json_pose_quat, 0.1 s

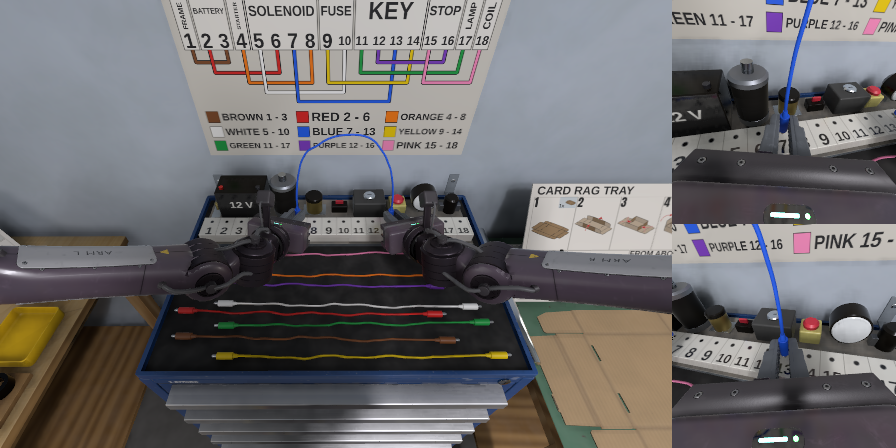R 652 -122 78, 89 24 -38, 27 -96 0, 11. L 652 88 81, 90 -23 -38, -25 -97 0, 11. Base. Head 0 46. Camera 138 0 584, 70 0 -72, 0 -100 0
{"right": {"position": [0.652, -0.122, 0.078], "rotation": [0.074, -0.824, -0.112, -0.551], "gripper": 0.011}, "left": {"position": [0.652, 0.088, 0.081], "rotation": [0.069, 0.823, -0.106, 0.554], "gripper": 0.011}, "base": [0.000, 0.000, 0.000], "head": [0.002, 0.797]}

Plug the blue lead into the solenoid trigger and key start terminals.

{"right": {"position": [0.664, -0.121, 0.072], "rotation": [0.075, -0.824, -0.111, -0.551], "gripper": 0.000}, "left": {"position": [0.664, 0.086, 0.075], "rotation": [0.069, 0.823, -0.108, 0.554], "gripper": 0.000}}
